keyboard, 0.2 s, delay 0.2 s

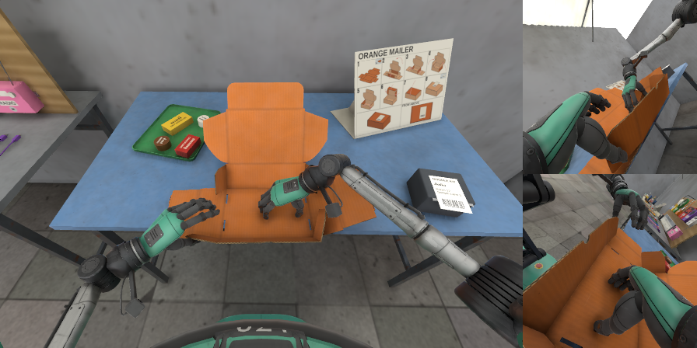R 59 560 311, -1 100 0, -100 -1 -2, 76, tips 15 1 124, 21 91 126, 4 92 125, -12 92 122, -28 94 108. L -141 507 248, 61 63 49, -49 78 -39, 88, tips 15 5 124, 21 -98 126, 4 -98 125, -12 -99 122, -27 -95 107. Base. Head 0 48. Camera 577, 0 77 63, 100 0 0

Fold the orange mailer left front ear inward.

R> x3 L> d21 r8 w18 k1 e8 j2 x1
